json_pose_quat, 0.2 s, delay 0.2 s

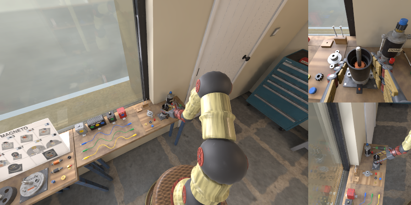R 652 -80 109, 77 26 -58, 32 -95 0, 57. Camera 54 171 947, 63 -16 -76, -24 -97 0
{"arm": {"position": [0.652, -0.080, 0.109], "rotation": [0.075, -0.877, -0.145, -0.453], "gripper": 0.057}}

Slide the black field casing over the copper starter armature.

{"arm": {"position": [0.651, -0.079, 0.086], "rotation": [0.074, -0.876, -0.145, -0.453], "gripper": 0.048}}
